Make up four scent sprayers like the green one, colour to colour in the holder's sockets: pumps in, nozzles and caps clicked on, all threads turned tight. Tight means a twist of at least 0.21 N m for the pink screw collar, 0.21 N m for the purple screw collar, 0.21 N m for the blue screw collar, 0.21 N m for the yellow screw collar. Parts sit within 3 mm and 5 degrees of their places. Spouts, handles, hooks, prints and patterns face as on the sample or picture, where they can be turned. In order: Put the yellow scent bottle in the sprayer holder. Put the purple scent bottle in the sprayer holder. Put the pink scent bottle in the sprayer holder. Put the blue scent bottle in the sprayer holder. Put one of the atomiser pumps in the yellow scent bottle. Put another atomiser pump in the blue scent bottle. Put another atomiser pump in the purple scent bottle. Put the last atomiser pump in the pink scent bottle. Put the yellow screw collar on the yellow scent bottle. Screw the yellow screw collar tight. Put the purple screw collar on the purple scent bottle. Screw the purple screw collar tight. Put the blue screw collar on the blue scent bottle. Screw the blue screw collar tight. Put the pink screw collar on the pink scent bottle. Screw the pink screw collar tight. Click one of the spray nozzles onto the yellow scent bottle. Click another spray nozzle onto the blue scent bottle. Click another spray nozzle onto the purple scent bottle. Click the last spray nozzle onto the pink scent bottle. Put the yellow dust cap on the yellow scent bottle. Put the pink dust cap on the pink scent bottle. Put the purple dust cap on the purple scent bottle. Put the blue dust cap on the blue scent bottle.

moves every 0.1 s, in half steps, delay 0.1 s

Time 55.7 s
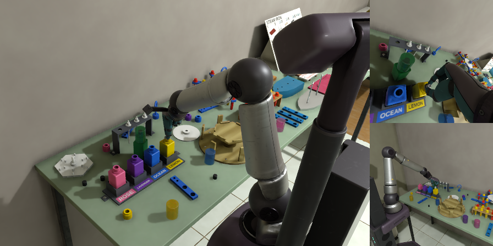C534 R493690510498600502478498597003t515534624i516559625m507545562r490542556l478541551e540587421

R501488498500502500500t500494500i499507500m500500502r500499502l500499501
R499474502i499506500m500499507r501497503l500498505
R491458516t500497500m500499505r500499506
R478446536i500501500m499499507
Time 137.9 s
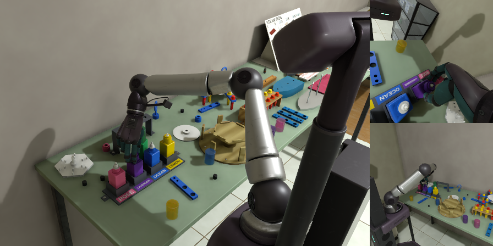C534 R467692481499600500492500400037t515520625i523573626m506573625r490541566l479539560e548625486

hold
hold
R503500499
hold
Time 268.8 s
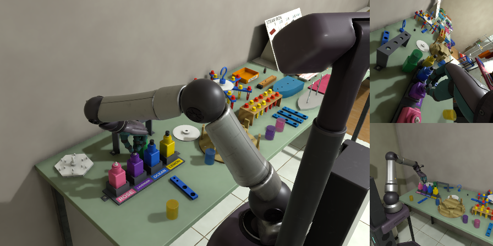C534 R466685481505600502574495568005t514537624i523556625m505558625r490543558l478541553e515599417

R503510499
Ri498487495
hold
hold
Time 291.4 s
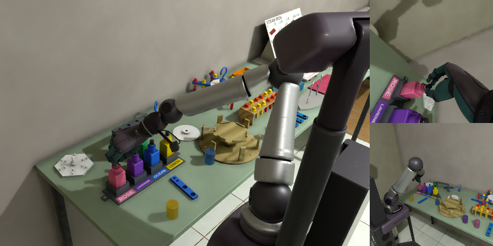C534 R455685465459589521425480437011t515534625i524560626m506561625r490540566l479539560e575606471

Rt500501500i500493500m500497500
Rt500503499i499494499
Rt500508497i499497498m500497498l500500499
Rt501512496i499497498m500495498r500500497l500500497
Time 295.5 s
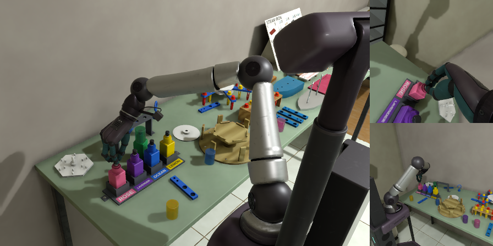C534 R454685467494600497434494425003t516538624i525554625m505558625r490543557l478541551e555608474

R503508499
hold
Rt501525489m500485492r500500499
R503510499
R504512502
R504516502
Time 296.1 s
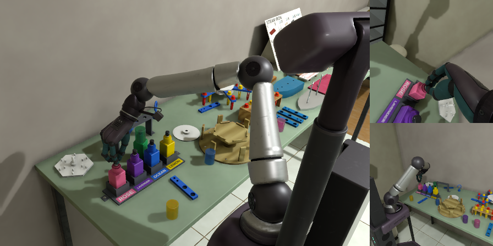C534 R454685467494600497434494425003t516538624i524554625m504558625r490543556l478541551e555608474

R504518502
R504520502
R504524500
Rt502525489i496488495m501486494l500501500
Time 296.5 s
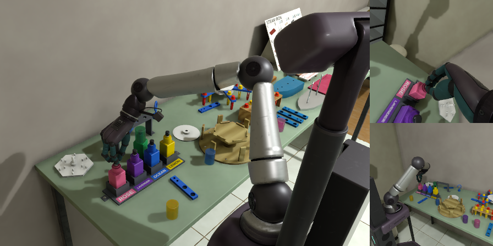C534 R454686467494600497434494425002t516539624i524554625m504558625r490543556l478541551e555609475

R503522499
hold
hold
R502522501t503527487i497487494m500484493
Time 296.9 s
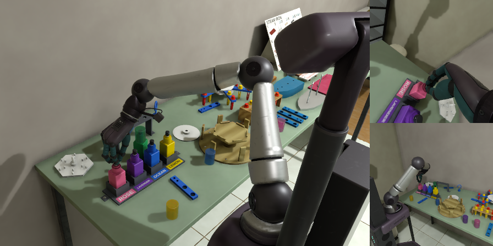C534 R454686467493600497434494425003t516539624i523554625m505559625r490543556l478542551e555609475

R504526502t503528487i497486494
R504528502
R504530500m499483493
R504530500
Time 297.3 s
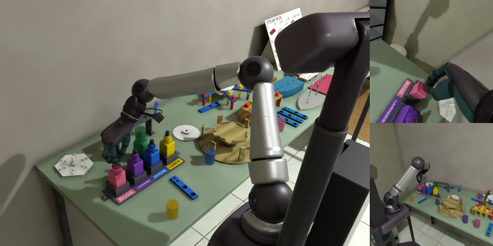C534 R454686467493600497434493425002t516539624i524553625m506560625r490543556l478542551e555609475

hold
hold
hold
R500508500503500493500t500516493i499496498m501488495
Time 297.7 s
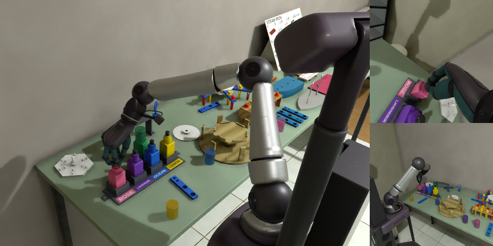C534 R455688467494600497434494425000t519542623i523547623m504560626r490543556l478542551e555609475

R499502497505500487500t500504498i500499499m501497499
R499500497505500487500t500498500i500502500m500501500
Rt499496500i500504500m499503500
R503502497t499493500i501508501m499506500r500500501l500500501
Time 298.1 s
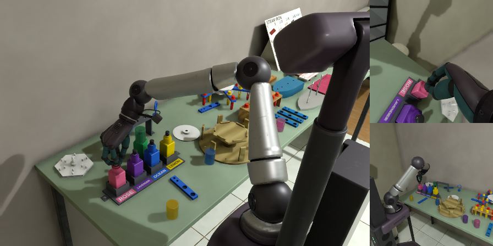C534 R454688467499600499434499425000t519540623i523548622m504562625r490543556l478542551e552608473

R503502497t497489501i502516502m501509500r500498504l501498503
Ri502519503m501508500r500499503l501498505
R503500497t497494501i501519502m502507500r500498506l501499503
R503494499t498497501i499511502m503502500l501498503
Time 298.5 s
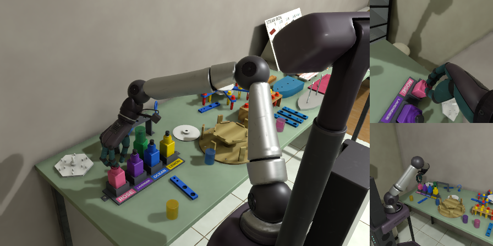C534 R455688466500600499434499425024t516530624i525567625m504571625r490542560l478540555e552608473

R503486499i499500500m502495500r500500504l501498503
R503478499i499495500r500500502l500499504
R503474499i500494500m500495500r500500502
R503476499r500500502l500500501
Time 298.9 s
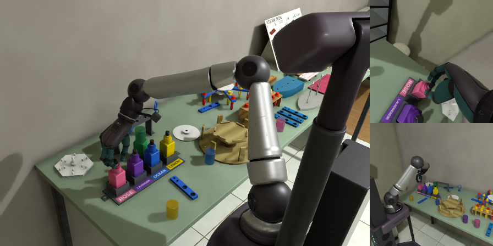C534 R455686466500600500434500425024t515528625i524567625m506567625r490541564l479539558e553607472

R500480500m500499500r500500502l501500501
hold
Rr500499501
hold
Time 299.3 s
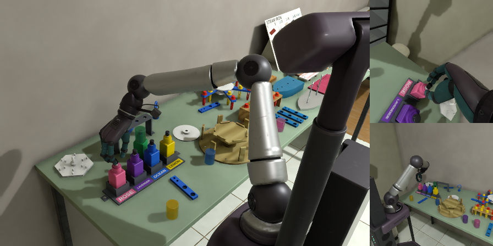C534 R455683466500600500434500425022t515528625i524565626m506566625r490540566l479539560e553606472

R503498499
hold
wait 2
R497502492520498489500
R490504487540498477500
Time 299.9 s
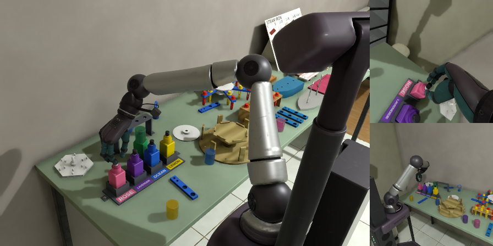C534 R455683466501600501434502425022t515528625i524565626m506566625r490540566l479539560e552606471

R482504480558498465500
R481504479565498464500
R485502485553500472500
R491500490533500483500
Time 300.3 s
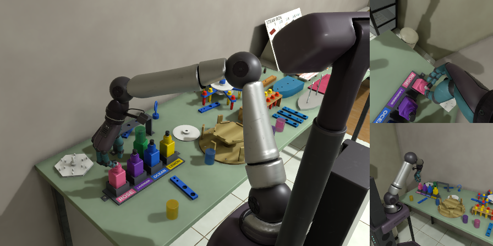C534 R452684464519593532439537430022t515528625i524565626m506566625r490540566l479539560e540599458

R499500497
hold
hold
hold
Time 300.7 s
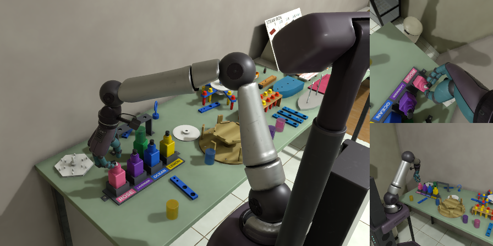C534 R452684464522590538439543433022t515528625i524565626m506566625r490540566l479539560e538599455

Rt500505500i500494500m500495500
hold
Rt500505500i500494500m500495500
Rt500505500i500494500m500495500
Rt500505500i500494500m500495500
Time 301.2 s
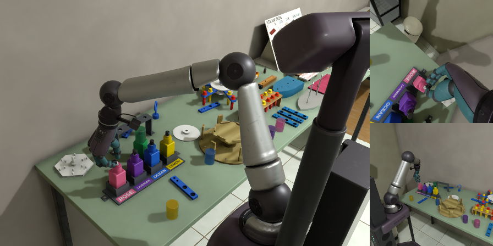C534 R452684464522590538440543433012t515533625i524559626m506561625r490540566l479539560e538599455

Rt500505500i500494500m500495500
Rt500505500i500494500m500495500
Rt500505500m500499500
Rt500502499m500498499
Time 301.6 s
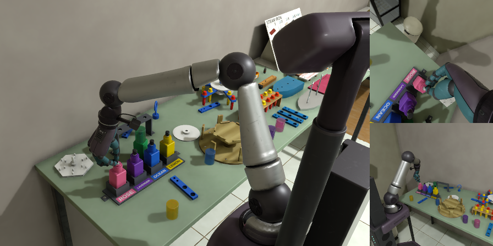C534 R452684464522590538440543433001t516539625i524552626m507556626r490540566l479539560e538599456

Rt500505498i499497498m500497498r500500499l500500499
Rm500496498r500500497l500500497
R505498504493500506500
R506496507482500512500i499498499r500500497
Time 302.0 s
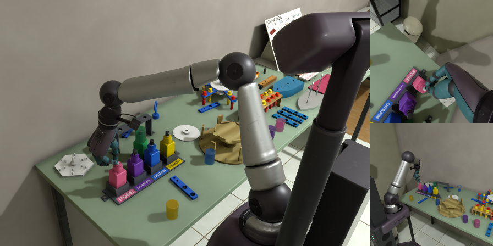C534 R452684464522590538440543433000t515542624i524551625m507555625r490540564l479539558e538599456

R511496511469500522500t501504498r500500497l501501497
R514494514460500529500r500500497
R515496515455500531500r500500497
R515496517455500531500t501504499r500501498l500501498
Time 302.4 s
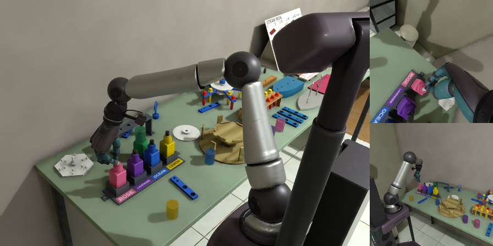C534 R452684465511597522436524427000t515542623i523551625m507555625r490540561l479540555e546601463

R514498514462500528500
R511498511472500521500m499496498
R508500508482500512500r499501499
hold
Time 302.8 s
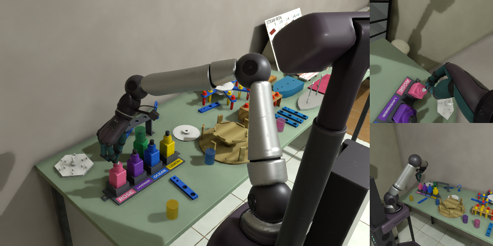C534 R453683466497600503434500425000t515543623i523551625m506556625r490541559l479541553e553605471

hold
Rr500501499
hold
hold
hold
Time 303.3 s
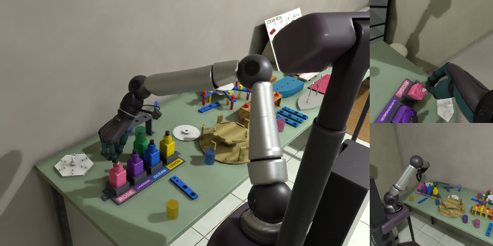C534 R453683466495600500434497425000t515543623i523551625m506556625r490542558l479541553e554606472

R506500500
hold
R508500501
R508500501
R510500502
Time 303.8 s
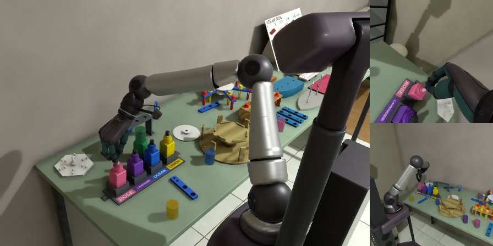C534 R454683466495600500434497425000t515543623i524551625m506556625r490542558l479541553e554606472

hold
hold
R507502503
hold
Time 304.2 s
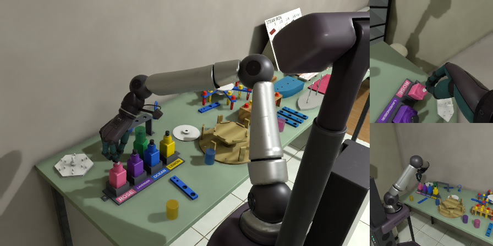C534 R454683466495600500434496425000t515543623i524551625m506556625r490542558l479541553e554606472

hold
R506502502
hold
Rt501500500i500498499m500497499r500500501
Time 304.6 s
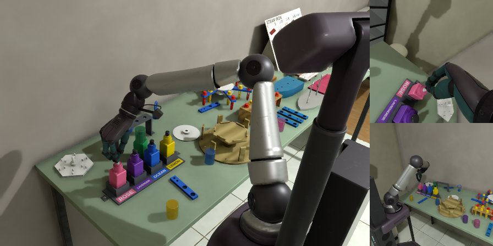C534 R454683466495600500434496425000t515543623i524551625m506556625r490542558l479541553e555606472

Rl500500501
hold
Rr500500501
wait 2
R506502502l501500501
R507502503
R509500504
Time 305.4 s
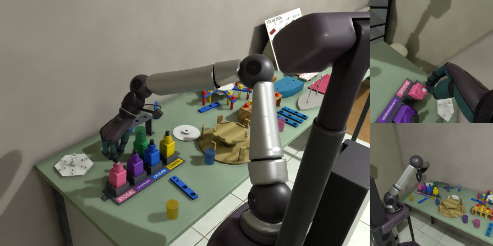C534 R454683466495600500434496425000t515542623i524551625m506556625r490542560l479541555e555606472

R511500505
R511500505
R511500505
Rm500499500
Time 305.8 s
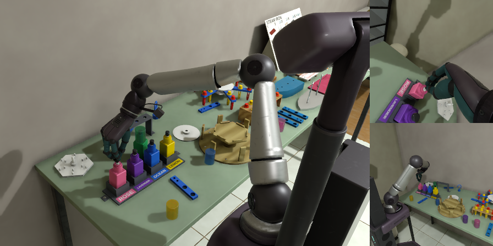C534 R455682467495600500434497425000t515542623i524551625m506554624r490542560l479541555e556605471

R506500502
hold
R503498499
hold
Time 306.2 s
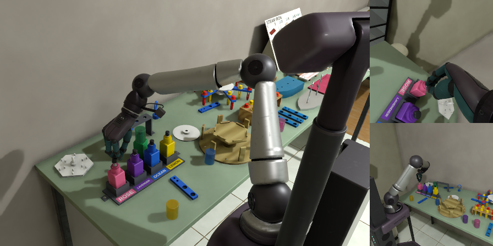C534 R456682468495600500434497425000t515542623i524551625m506553624r490542560l479541555e556605471

hold
hold
R503498499
R504498500
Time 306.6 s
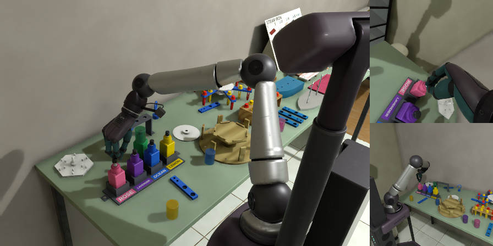C534 R456682468495600500434497425000t515542623i524551625m506553624r490542560l479541555e556605471

R504498502
R506500502
R505500504
hold
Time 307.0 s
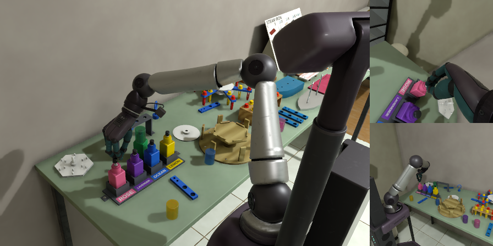C534 R456682468495600500434497425000t515542623i524551625m506553624r490542560l479541555e556605471

R506500502
R506498502
hold
R504496502
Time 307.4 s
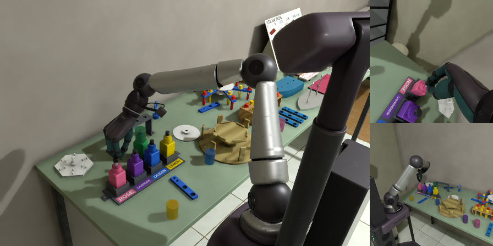C534 R457682469495600500434497425000t515542623i524551625m506553624r490542560l479541555e557605471

R502494501
R502490501
R503492499
hold
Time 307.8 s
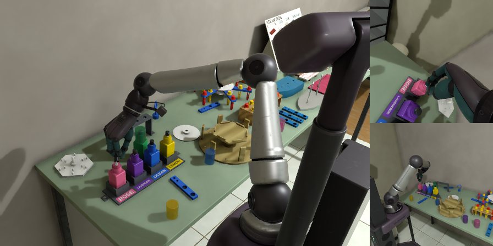C534 R457681469495600500434497425000t515542623i524551625m506553624r490542560l479541555e557605471

hold
hold
hold
R488496493502500496500i499499500
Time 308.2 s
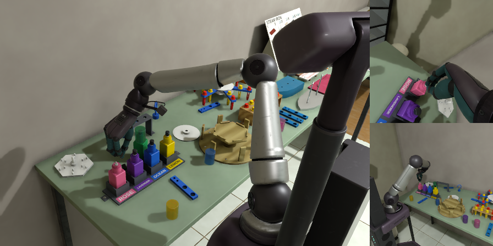C534 R457681469495600500434497425000t515542623i524551625m506553624r490542560l479541555e557605471

R476496486501498492500t500498500i500502500m500503500r500499502l500499501
R474496485t500491501i501509501m500508501r500500502l500500502
R481496488500498494500t500487501i501514501m500511501r500501503l500500502
Ri500512500m500509501r500500503l500500502
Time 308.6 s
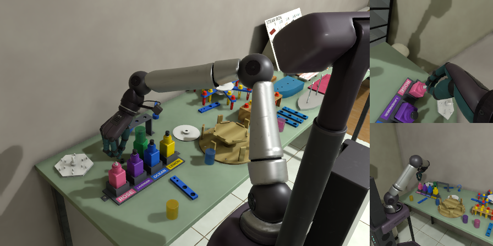C534 R454681467499600500435499424004t515537624i524555625m506558625r490541562l479540556e552605471

hold
Rl500500502
Rr500499501l500500501
Rr500499501
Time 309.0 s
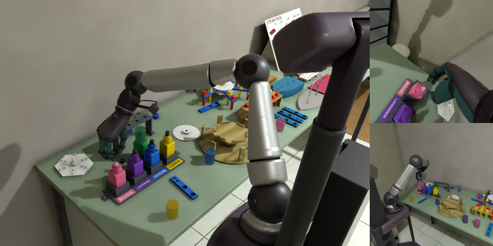C534 R453681467500600500435500424021t515529624i524565625m506565625r490540565l478540559e551605471

Rr500499501l500499501
Rr500500501
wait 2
Rt500499500i500502501
Rt500490502i499512503m499492494
Rt500476502i497527502m499480476
Rt500466500i494534499m500478459
Rt500469497i495529496m501487462
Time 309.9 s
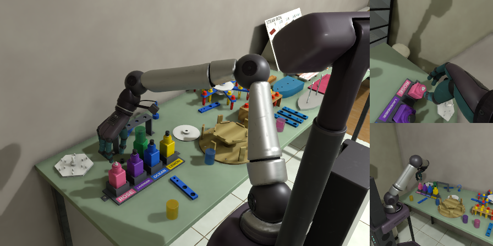C534 R453681467500600500435500424038t515514627i522584628m505550610r490540566l478539559e551605471

Rt500480496i494516496m501498477
Rm501500490
Rm500500495
Rm500500495
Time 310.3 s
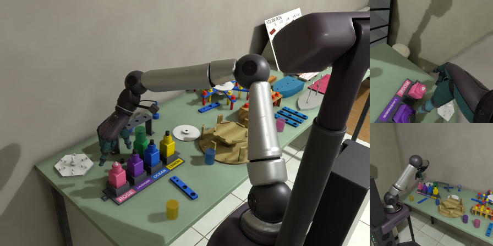C534 R453680467500600500435500424071t515489623i516606624m506543578r490540566l478539559e551605471

R502496501500506500500t500515501i499489501
R502488505498514499500t500517499
R502484510498530499500t500516496i500487501
R502482516497550497500t500512489i500487490
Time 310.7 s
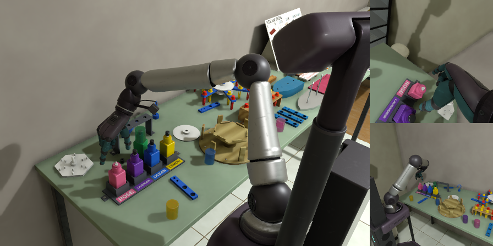C534 R453680467500600500432500427052t515502623i515595625m506543574r490540566l478539559e552604469

R500482522497572497500t501511485i500486486
R501484529495592496500t501511487i501488483
R501486533493606497500t501513492i501490490
R503490536492612499500t501510497i502490496
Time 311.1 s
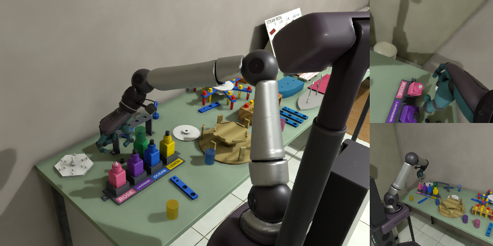C534 R453677471502600497409501460029t516516608i516578610m506543574r490540566l478539559e556596459

R501492535491614501500t501505499i501493499
R503494536493616501500i500495500
R503494536494612504500t500499500i500497500
R501492533494608504500
